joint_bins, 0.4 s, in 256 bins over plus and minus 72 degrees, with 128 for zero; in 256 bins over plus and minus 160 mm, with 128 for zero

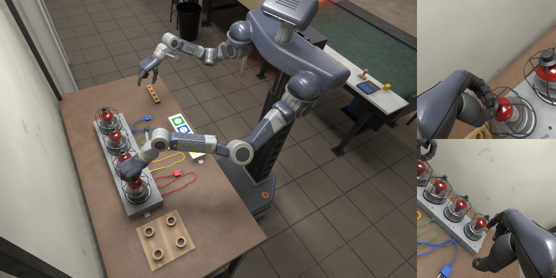R joints 82 52 -60 105 64 -68 -10, 510 -361 266, 31 8 -95, 92 22 32, 47, tips 15 5 125, 15 90 126, 6 43 75, -10 40 66, -21 39 59. L joints 5 69 -48 42 27 -60 23, 745 82 189, 10 3 -99, -99 11 -10, 12, tips 14 -28 124, 24 -57 124, 6 -54 124, -10 -43 56, -22 -42 51. Torso joints 627. Base. Camera 778 667 1117, -34 -52 -78, -87 48 6

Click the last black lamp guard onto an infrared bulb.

135 120 123 131 108 126 139 56 128 140 128 128 115 128 128 128 128 128 128 128 128 128 128 128 132 130 131 129 121 128 79 129 132 128 128 122 129 128 116 129 128 130 131 127 128 130 128 128 128 128
